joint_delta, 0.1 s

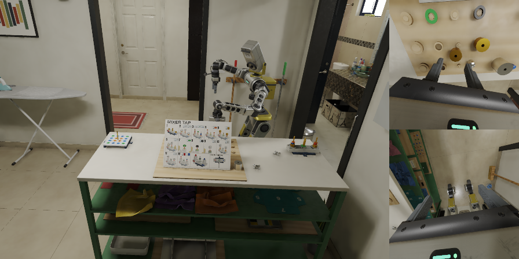R joints 108 13 -87 90 108 -97 79, 405 7 263, 0 0 -100, 0 -100 0, 110. L joints 53 62 -34 66 65 -103 61, 457 535 110, 0 0 -100, 93 -37 0, 51. Torso joints 443. Base. Camera 750 2144 927, -8 -89 -44, -100 7 3

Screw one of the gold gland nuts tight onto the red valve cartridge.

R500500500500500500500500 L494496499496498509500500 B500500500
